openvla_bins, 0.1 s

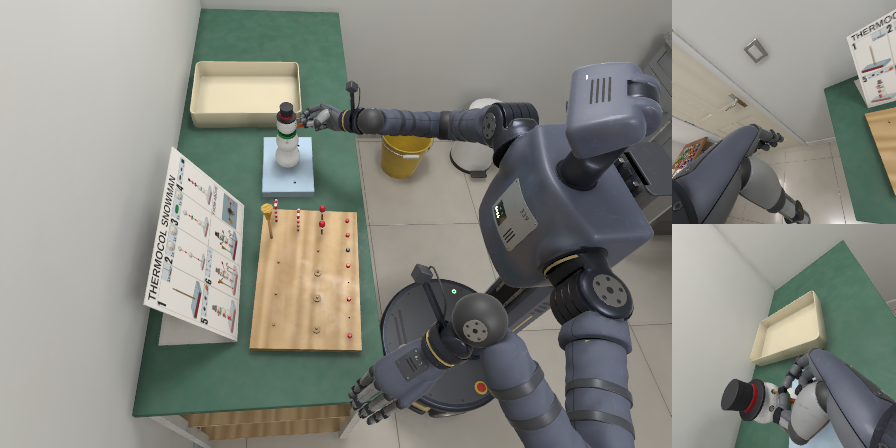R -108 -300 1245, -96 27 7, -11 -61 79, 1, tips 17 35 106, 19 57 108, 7 44 65, -10 42 57, -22 41 52. L 83 263 721, -7 54 84, 87 -37 31, 96, tips 15 12 123, 21 -106 124, 4 -106 125, -13 -107 122, -28 -104 102. Base. Camera 1090, 7 -54 -84

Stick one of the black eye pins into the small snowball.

128 128 128 128 128 128 0 128 128 128 128 128 128 128 128 128 128 128 128 128 128 128 128 128 128 128 128 128 255 128 128 128 128 128 128 128 128 128 128 128 128 128 128 128 128 128 128
